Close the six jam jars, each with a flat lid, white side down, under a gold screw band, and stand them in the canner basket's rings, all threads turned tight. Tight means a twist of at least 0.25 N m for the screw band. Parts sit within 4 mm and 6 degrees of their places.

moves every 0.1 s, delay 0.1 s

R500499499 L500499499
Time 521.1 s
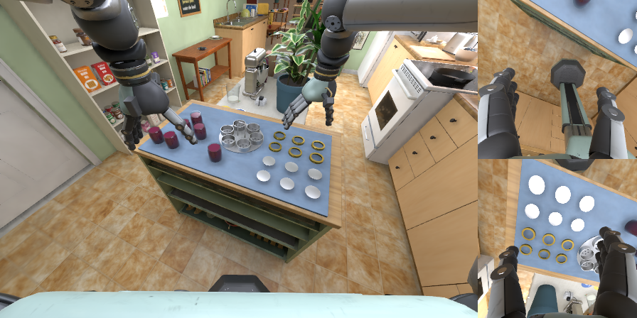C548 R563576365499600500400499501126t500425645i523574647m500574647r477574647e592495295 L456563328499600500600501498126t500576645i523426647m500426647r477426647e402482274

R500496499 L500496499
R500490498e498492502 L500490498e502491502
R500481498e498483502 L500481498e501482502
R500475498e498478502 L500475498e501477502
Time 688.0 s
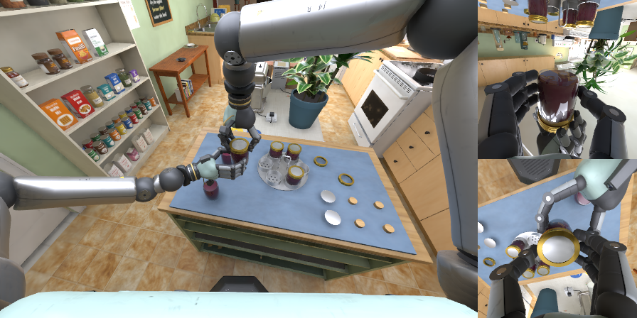C548 R505587348500600500411500545061t500462645i523533646m500541646r477532647e564498304 L505600347592500540460500592060t500540645i523462646m500462646r477462647e378564289

R501498498500499500500 L501499498500500500500
hold
hold
hold
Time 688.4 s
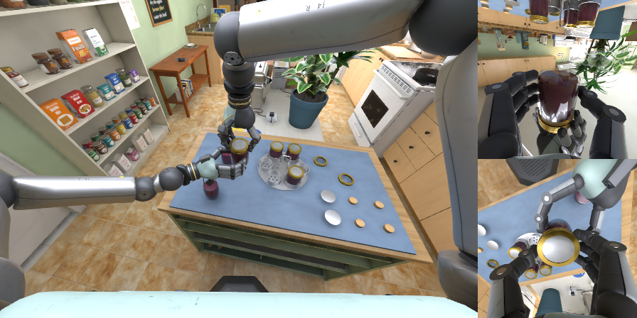C548 R505587348501600500410501544061t500462645i523533646m500541646r477532647e564498304 L505600347592500539461500592060t500540645i523462646m500462646r477462646e378564289

hold
Lt500481497i500510499m500510499r500509499
L500499498t500492499i500504500m500504500r500504500
L499499498t500501500i500499500m500499500r500499500
L499499498
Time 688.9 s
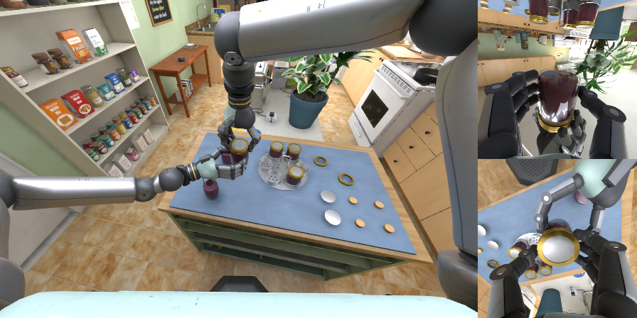C548 R504587348501600500410501544061t500462645i523533646m500541646r477532647e564498304 L504600346592500539461500592062t500541645i523461646m500461647r477462647e377564289

L495499496t500501500i500499500m500499500r500499500
R503499499r500484496 L490499494
R508500500500502500500 L479500489t500502500i500498500m500498500r500498500
R514503503500504500500 L470500484t500506500i500495500m500494500r500494500
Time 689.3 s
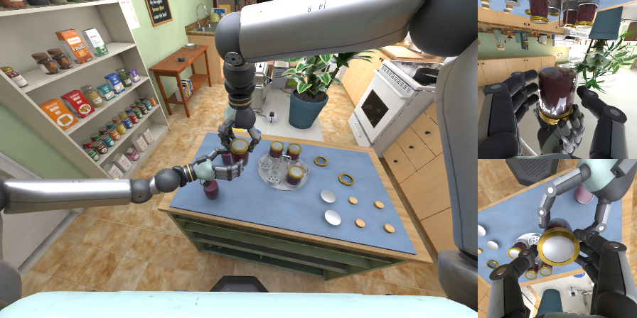C548 R506587348500600499411501546061t500462645i523533646m500541646r477532647e565498304 L499600344592500540460500592064t500542645i523460646m500460647r477460647e374563284

R526508507500509500500 L461500480t500509500i500491500m500491500r500491500
R537513511500512500500 L456500479t500508500i500491500m500491500r500491500
R545517515501515501500 L454500478t500506500i500494500
R548519515501516501500 L455500478500500500500
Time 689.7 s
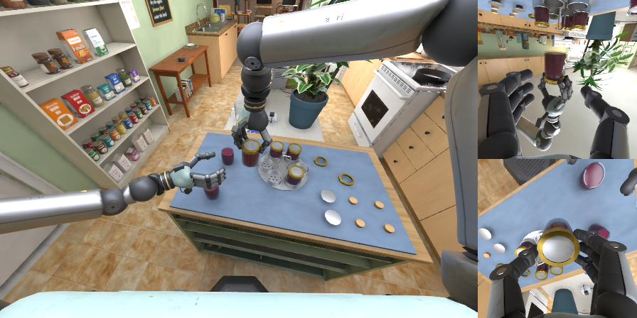C548 R520593354500600500420500560061t500462645i523533646m500541646r477532647e576503306 L481601337592500540460500592081t500550645i523451646m500451647r477451647e364559266

R549519515500516500500 L454500477m500499500
R549518515500516500500e524514502 L453500477
R546517515501515500500e522512500 L452500477500500500500
R542516513501514500500e519512500 L453499478
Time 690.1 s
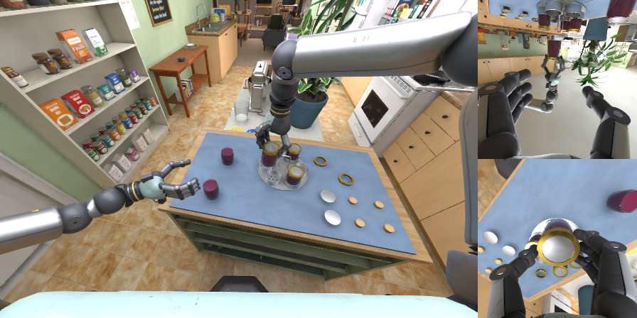C548 R540602361499600500436500577061t500462645i523533646m500541646r477532647e588509306 L460601328591500541459500591084t500551645i523450646m500450647r477450647e358554244

R533512510500511500500 L453499478
R523508506500508500500 L455499479e500492462
R514503503 L460500481e502496468
R507501501501502500500 L466499483
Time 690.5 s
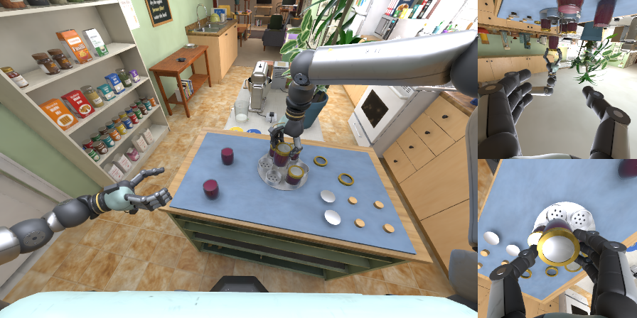C548 R550607364499600500446500584061t500462645i523533646m500541646r477532647e593512306 L440601320591500541459500591084t500551645i523450646m500450647r477450647e358551227

L475499487
R501498499 L485499492
L495499497500500500500
L500499499
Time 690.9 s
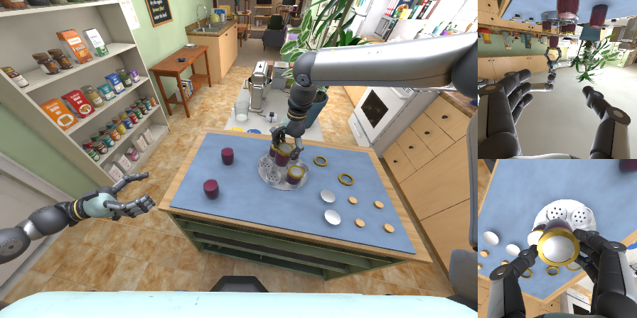C548 R551607365499600500447499585061t500462645i523533646m500541646r477532647e594513306 L432601317591500540460500591084t500551645i523450646m500450647r477450647e358549221

hold
hold
R497502495
R493507492
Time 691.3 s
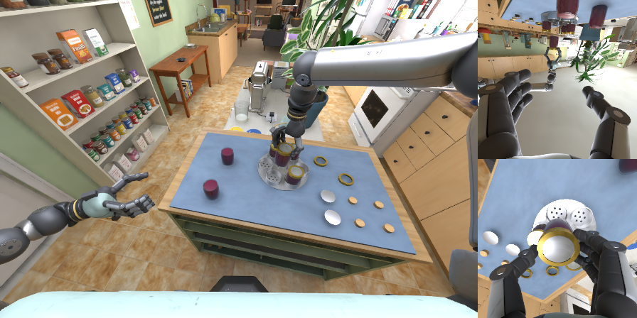C548 R550608364499600500447499585061t500462645i523533646m500541646r477532647e594513306 L432601316591500540460500591084t500551645i523450646m500450647r477450647e358549221

R490518490
R489528491
R493537493
R498538497500500500500e495521510
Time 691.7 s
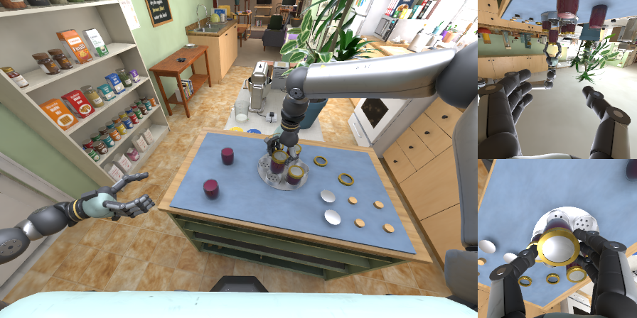C548 R546620361499600500447500585061t500462645i523533646m500541646r477532647e593520310 L432601317591500541459500591084t500551645i523450646m500450647r477450647e359549221

R501536498e494519509
R501530498t500521496i500489499m500487499r500488497e495517507
R501520498t500507499i500496500m500496500r500496499
R501511498t500499500i500501500m500501500r500501500
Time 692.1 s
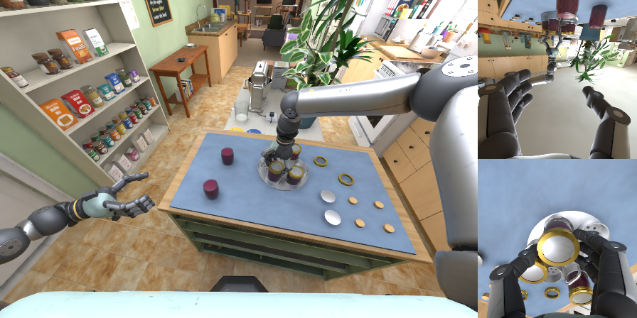C548 R546634361500600500447500585062t500461645i523534647m500541647r477533647e592527312 L432601316591500540460500591084t500551645i523450646m500450647r477450647e358549221

R501503499
Rm500501500r500501500
R501500499t500500499i500501500m500501500r500501500
Rt500498500i500503500m500503500r500503500
Rt500494500i500510500m500506500r500509500
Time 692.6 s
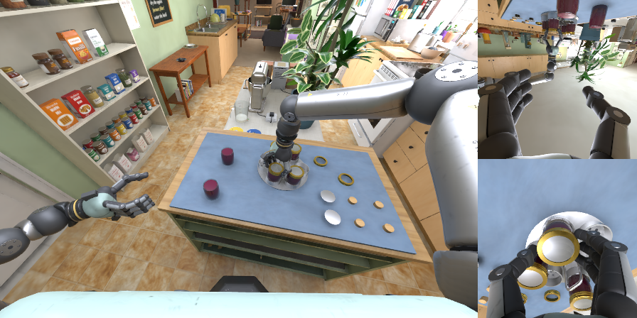C548 R546635361499600500447500585066t500459644i523535647m500543647r477535647e592528313 L432601317591500540460500591084t500551645i523450646m500450647r477450647e358549222

Rt500491500i500511500m500507500r500513500
Rt500493500i500508500m500505500r500509500
Rt500497500m500501500
R501495498m500499500
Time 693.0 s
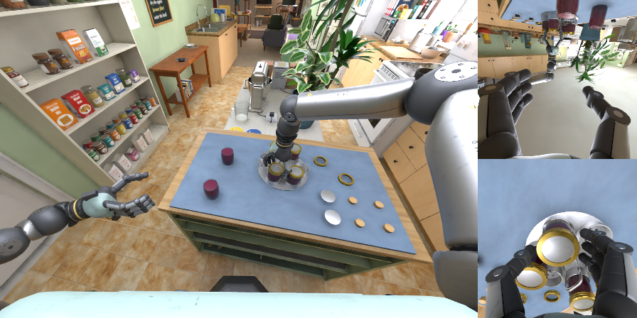C548 R546635361499600500447500585079t500452645i523545647m500549647r477545647e592528313 L432601317591500540460500591084t500551645i523450646m500450647r477450647e358549221

R501488498500499500500t500501500m500499500
R506483495500498500500t500503500i500497500m500497500r500497500
R512481489500497500500m500495500
R522483480500496500500
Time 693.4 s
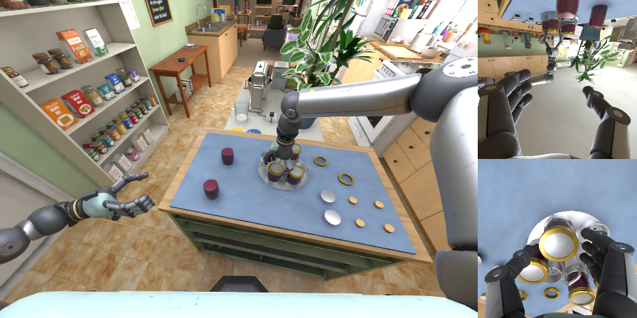C548 R548629359500600500445500583075t500454645i523544647m500547647r477544647e595524310 L432601317591500540460500591084t500551645i523450646m500450647r477450647e359549221

R532489470500494500500t500503500i500499500m500499500
R540495464500494501500t500507500i500497500m500498500r500497500e545501475
R542498462500494501500t500501500i500499500r500500499e547505471
R542500462500494500500i500501500r500501500
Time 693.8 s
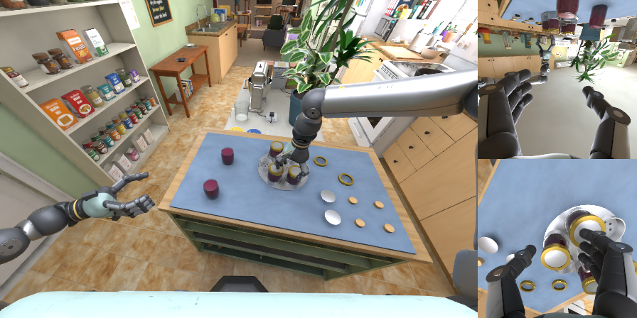C548 R561626347499600501439499579069t500457645i523542647m500544647r477542647e614523299 L432601317591500540460500591084t500551645i523450646m500450647r477450647e359549222

R540501463500494500500i500501500r500501500
R541504462500494500500t500498500
R540506462500494500500
R539510463499494500500
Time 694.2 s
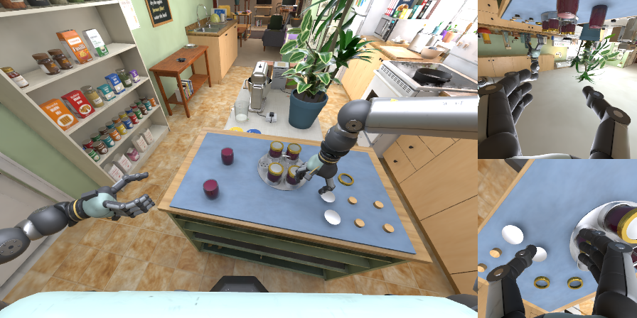C548 R578627332498600501432498573069t500456645i523543647m500543647r477543647e631526282 L432601317591500540460500591084t500551645i523450646m500450647r477450647e358549222

R539514464499494500500e531523460
R534519468500494500500e526527463
R527524474500495500500e519527470
R520525481500496499500e511522481
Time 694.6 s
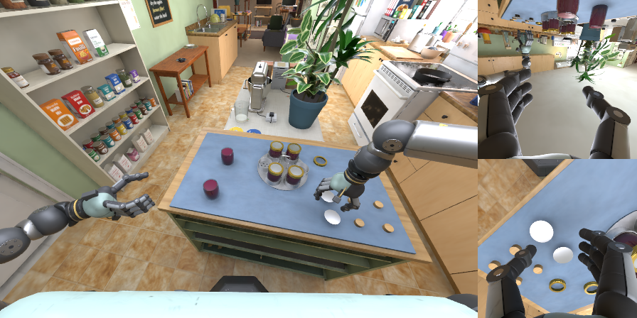C548 R594636316498600501425498566070t500456645i523543647m500543647r477543647e642537266 L432601317591500540460500591084t500551645i523450646m500450647r477450647e358550222

R511522489500497499500e505515492
R504515496500498500500e502511498
R501509498500499500500e501508499
R501505498
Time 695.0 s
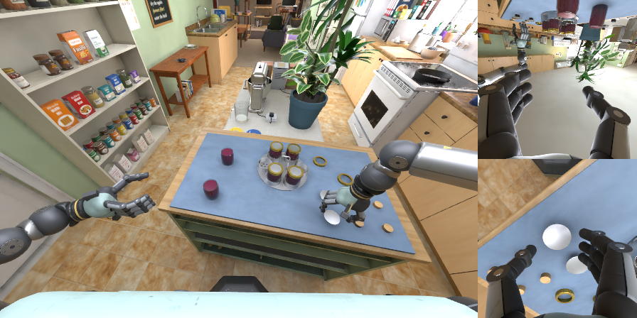C548 R597643314498600501423498564070t500456645i523543647m500543647r477543647e644543263 L432602317591500540460500591084t500551645i523450646m500450647r477450647e358550222

R500500499
hold
hold
hold
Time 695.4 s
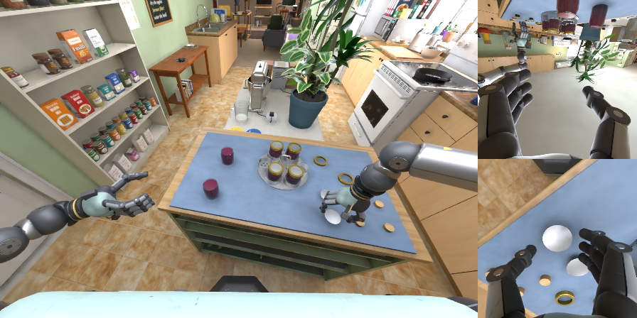C548 R597643314499600501423498564070t500456645i523543647m500543647r477543647e644542263 L432601317591500540460500591084t500551645i523450646m500450647r477450647e358549222

hold
hold
R500500499
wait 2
R500500500
R500504500
R501508499
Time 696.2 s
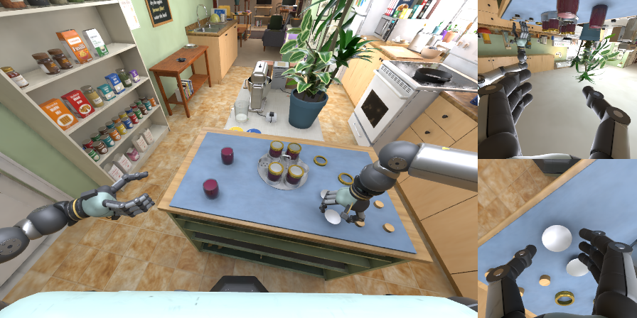C548 R597644314499600501423498564070t500456645i523543647m500543647r477543647e643542264 L432601317591500540460500591084t500551645i523450646m500450647r477450647e358549222

R501514498500499500500
R501517499t500502500i500498500m500498500r500498500e500510504
R501515499t500505500i500495500m500495500r500495500e499511503
R501509499
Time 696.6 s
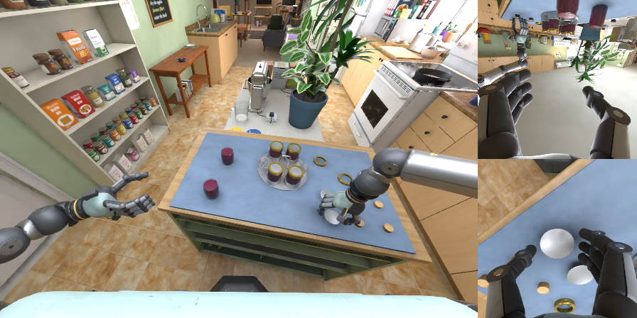C548 R597651314498600501422498563067t500457645i523541647m500542647r477541647e643547265 L432602317591500541459500591084t500551645i523450646m500450647r477450647e358550222

R500504499t500505500i500495500m500495500r500495500
Rt500501500i500499500m500499500r500499500
Rt500502500i500499500m500499500r500499500
Ri500498500m500499500r500499500
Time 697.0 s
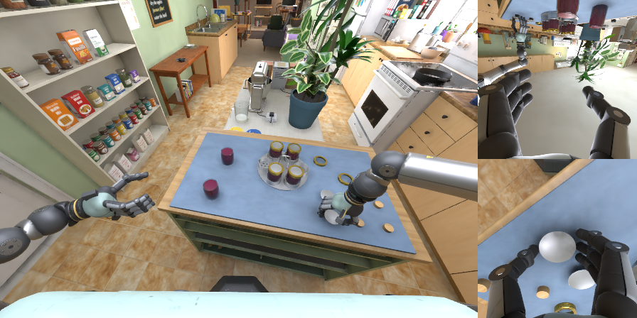C548 R597652314499600501422498563059t500461645i523537647m500538647r477537647e643547265 L432601317591500540460500591084t500551645i523450646m500450647r477450647e358549222

Ri500499500
hold
R500498500t500502500i500499500
R499493500r500499500
R497487500500499500500
R486483503500498500500m500498500
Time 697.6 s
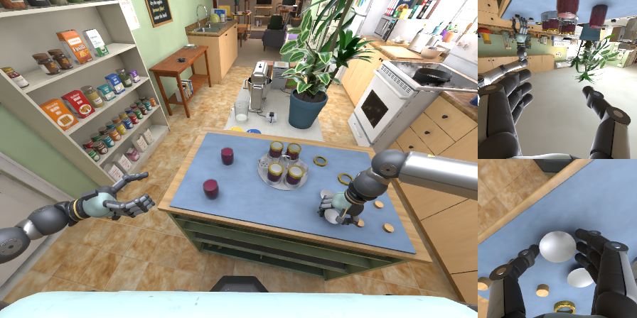C548 R597649314499600501422498562059t500462645i523536647m500538647r477537647e643546265 L432601317591500540460500591084t500551645i523450646m500450647r477450647e358549222

R472481507500497500500r500499500
R460482511500496500500
R453484514500496500500e476487542
R450486513500495500500e471487544
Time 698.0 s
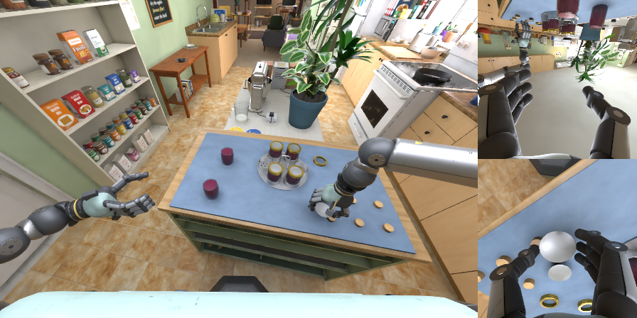C548 R581642319499600501419498558058t500462645i523536647m500538647r477536647e636542278 L432601317591500541459500591084t500551645i523450646m500450647r477450647e358549222

R449487514500495500500e467490544
R449489513500495500500e464491542
R449490514500496501500e463491538
R450491514500496501500e459492535
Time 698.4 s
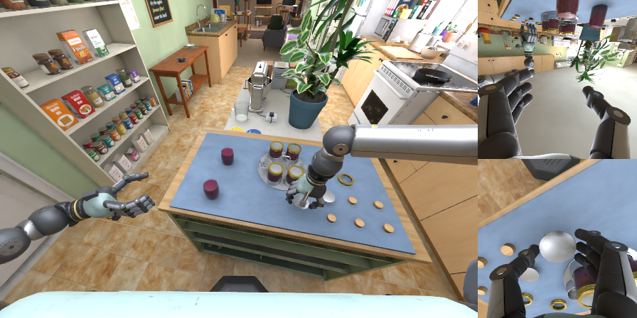C548 R559637325499600501415499552058t500462645i523536647m500538647r477536647e622538296 L432602317591500541459500591084t500551645i523450646m500450647r477450647e358549222

R450491514500495501500
R450491514501495501500
R449491514501495500500e453494527
R450491513500496500500e449484523
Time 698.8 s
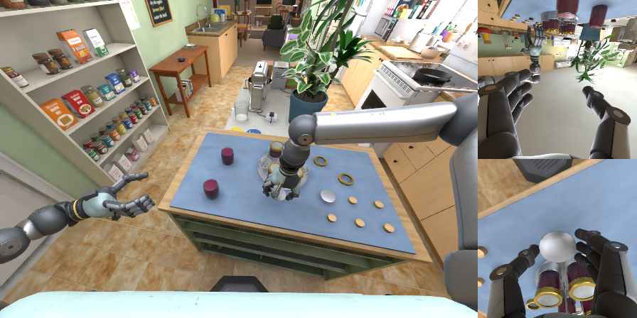C548 R537634332499600501411498546058t500462645i523536647m500538647r477536647e602535309 L432601317591500540460500591084t500551645i523450646m500450647r477450647e358549222

R451491514500496501500e449484518
R451491514501495501500
R450492513501495501500
R450492513500495500500
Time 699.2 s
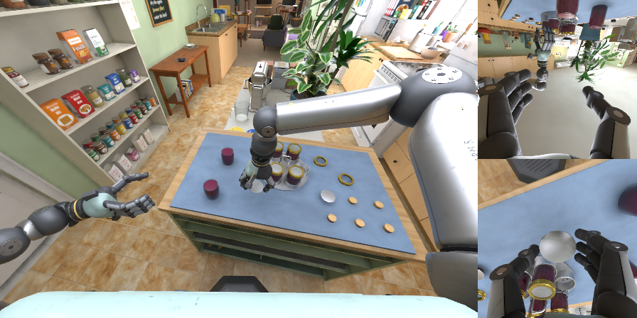C548 R515630338498600501408498540058t500462645i523536647m500538647r477536647e582530316 L432601317591500540460500591084t500551645i523450646m500450647r477450647e359549222

R450492514500495500500
R449492514501496501500e446497503
R450494514501496501500
R453495513501496500500
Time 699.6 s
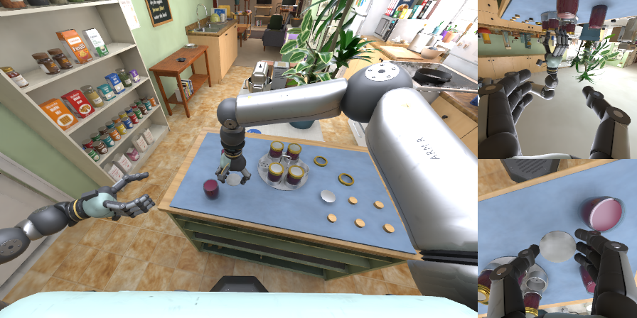C548 R493627345498600500406498534058t500462645i523536647m500538647r477536647e559529318 L433601317591500540460500591084t500551645i523450646m500450647r477450647e359549221

R456496511500496500500
R467498508500496501500
R478500506
R489502503501499501500
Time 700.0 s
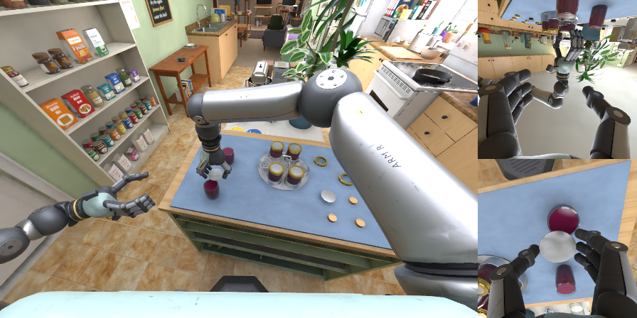C548 R478627349498600500404498529058t500462645i523536647m500538647r477536647e543532316 L433601317591500541459500591084t500551645i523450646m500450647r477450647e359549221

R496502501
hold
R500500499
hold
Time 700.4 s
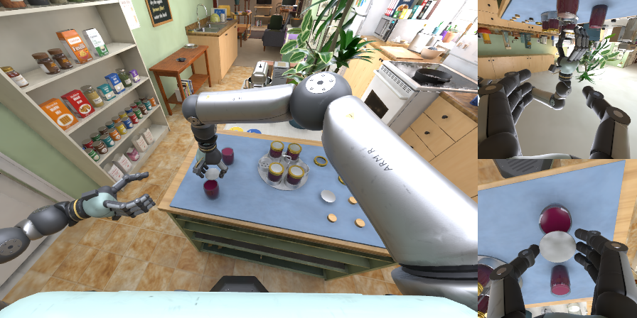C548 R476627350498600500404498529058t500462645i523536647m500538647r477536647e541532316 L433601317591500540460500591084t500551645i523450646m500450647r477450647e359549221

hold
hold
R502499498
R501500495
R499501490
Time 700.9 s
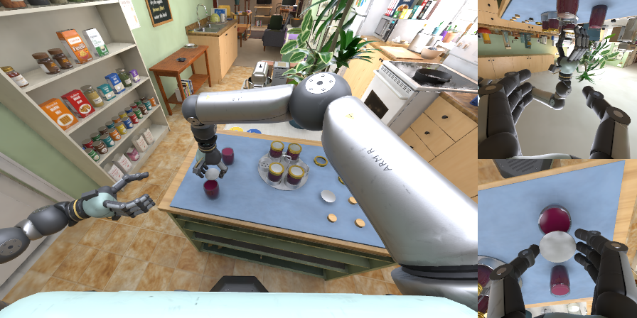C548 R476628350498600500404498529058t500462645i523536647m500538647r477536647e541532316 L433601317591500540460500591084t500551645i523450646m500450647r477450647e359549221

R498504484
R497509480
R497511482
R499510491
